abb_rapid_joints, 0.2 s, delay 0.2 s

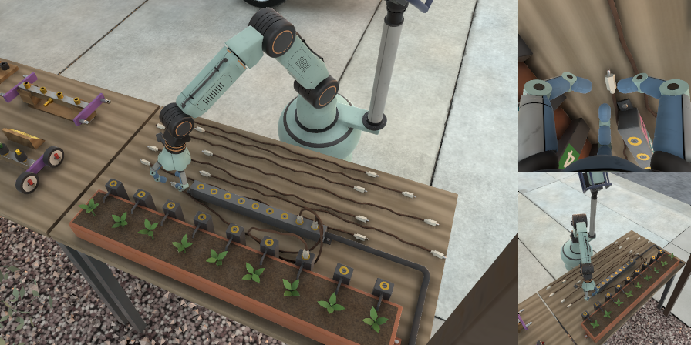R joints 29 18 92 1 46 -151, 477 -278 884, 15 -17 -97, -52 82 -22, 39, tips 0 -27 133, 24 14 133, -23 14 132. Torso joints 123. Base. Camera 1095 350 1908, -57 -30 -77, -43 90 -3
MoveAbsJ [28.6,18.4,92.4,1.0,46.5,-150.9], vmax, fine, tool0;
g_MoveTo 38.7;
Set_thumb [0.0,-27.3,132.8];
Set_index [24.0,13.6,132.6];
Set_middle [-23.5,13.7,132.4];
Set_torso [122.9];
Set_base [0.0,0.0,0.0];

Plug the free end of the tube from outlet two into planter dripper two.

MoveAbsJ [21.3,14.3,100.4,-22.5,39.4,-115.5], vmax, fine, tool0;
g_MoveTo 38.5;
Set_thumb [0.0,-27.1,133.6];
Set_index [24.6,14.3,132.6];
Set_middle [-23.9,13.8,132.4];
